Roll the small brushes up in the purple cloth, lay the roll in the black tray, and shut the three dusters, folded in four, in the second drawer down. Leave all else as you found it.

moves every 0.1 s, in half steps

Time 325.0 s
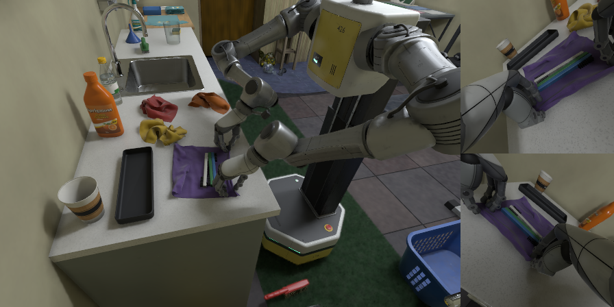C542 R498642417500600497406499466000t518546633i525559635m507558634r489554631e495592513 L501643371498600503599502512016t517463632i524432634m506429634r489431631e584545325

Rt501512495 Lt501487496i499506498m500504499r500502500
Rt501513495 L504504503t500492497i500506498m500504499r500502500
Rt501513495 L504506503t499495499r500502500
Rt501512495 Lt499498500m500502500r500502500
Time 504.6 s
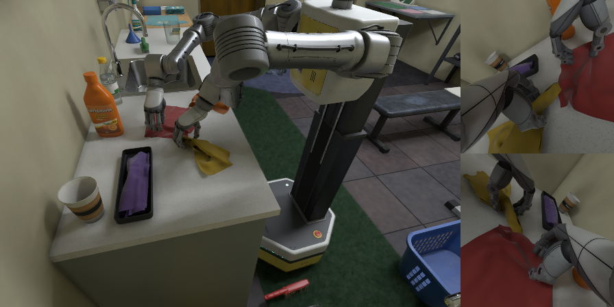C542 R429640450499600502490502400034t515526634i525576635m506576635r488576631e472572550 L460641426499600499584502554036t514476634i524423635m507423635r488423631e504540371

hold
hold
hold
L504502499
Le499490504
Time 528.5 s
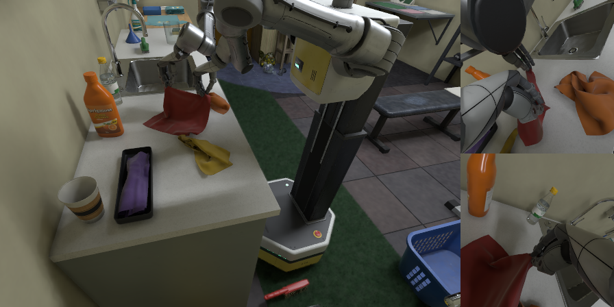C542 R434615490499600500406499535000t519550631i524562635m506556634r489556631e479557568 L474615476498600501595502470000t518453632i524439635m506441634r489444631e504519392

R490504478500504500500t500507497 L487504473500502500500t500490496
R485504471500504500500t500507497 L482504466500504500500t500490496
R482506468502504500500t500507497 L479506461500504500500t500490496
R483506470502504502500t500507497e482500466 L479506461500504500500t500490496
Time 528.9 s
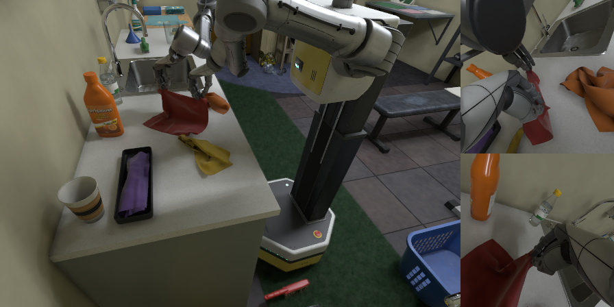C542 R430616485499600501407499538000t519550631i524562635m506556634r489556631e476559562 L470616469498600501595502467000t518453632i524439635m506441634r489444631e505520385

R485510471502504500500t500507497 L481510462502504498500t500490496
R486512469502504498500t500507497 L485512462504504499500t500490496
R488516467504504499500t500507497 L485518460509504498500t500490496e510516451
R488520465506504499500t500507497 L487522461511504496500t500490496
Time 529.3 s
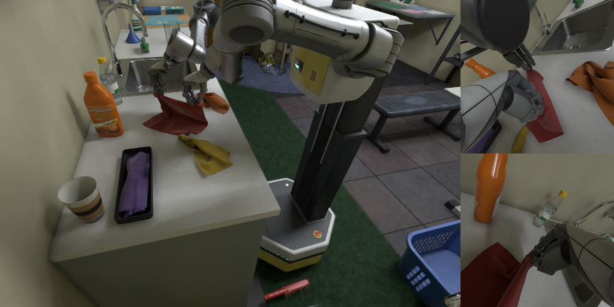C542 R427619479500600503408499540000t519550631i524562635m506556634r489556631e472560554 L466619461500600505593502465000t518453632i524439635m506441634r489444631e506523376

R490524466509504498500t500507497 L487524461513502494500t500490496
R492526466509502498500t500507497 L489526461513502494500t500490496
R492526468507502497500t500507497 L489528461515502495500t500490496
R492526470507502497500t500507497 L491528464515502495500t500490496
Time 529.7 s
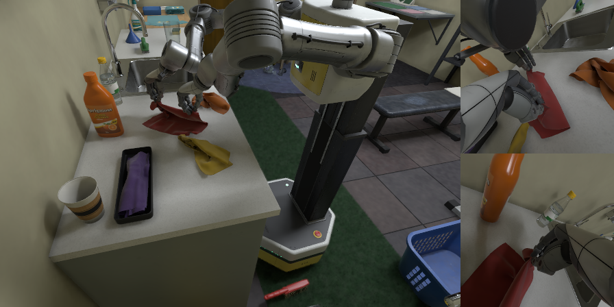C542 R424624472503600509409499542000t519550631i524562635m506556634r489556631e469564544 L463624454504599515593501463000t518453632i524439635m506441634r489444631e509531365

R492528470507502497500t500507497 L490530466515502495500t500490496
R490530469507500497500t500508497 L488532467513502494500t500490496
R490532469509500498500t500508497 L488534467515500495500t500490496
R489532471508500500500t500508497 L490534469515500495500t500490496
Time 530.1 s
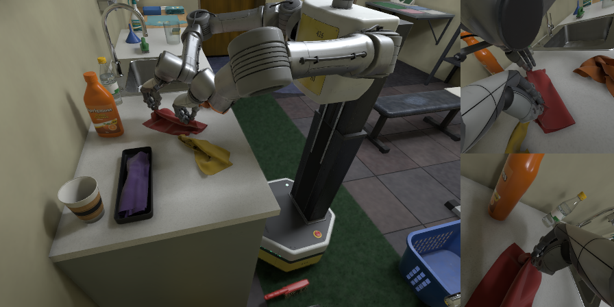C542 R422631466506599515410499543000t519550631i524562635m506556634r489556631e467567534 L460631448509597525593501462000t518453632i524439635m506441634r489444631e512541355

R491534474506500499500t500507497i499490497m500499500 L491534472515500495500t500490496
R490534476507500497500t500508497e497508455 L491536474515500495500t500490496
R494530480t500508497 L492532480513500496500t500490496
R495522485504500499500t500508497 L495526485509500496500t500490496
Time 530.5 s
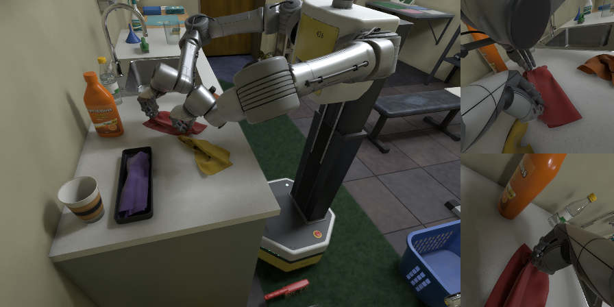C542 R420637461507598519410498543000t519550632i525562635m506556634r489556631e466570525 L458637443512593534593502462000t518453632i524439635m506441634r489444631e516551349

R499514494t500508496i499490496m500498499r500499500 L500514492t500490496
Rt500508496 L502506498502500500500t500490496
Rt500508496 Lt500490496
Rt500508497 Lt500490496
